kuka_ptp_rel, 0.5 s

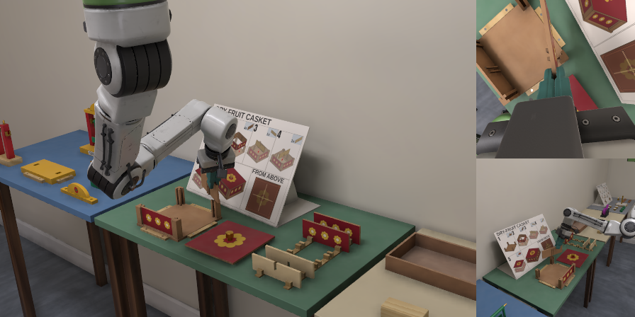R joints -83 37 69 91 -12 -88 -56, 769 339 135, 18 43 -89, 92 -38 0, 5. Torso joints 583. Base. Camera -265 -908 810, 63 69 -35, 72 -69 -6

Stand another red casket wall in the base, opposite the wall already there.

PTP_REL {A1 14.50, A2 6.16, A3 -12.84, A4 -20.58, A5 3.76, A6 -0.89, A7 -17.52}
GRIP(0.0)
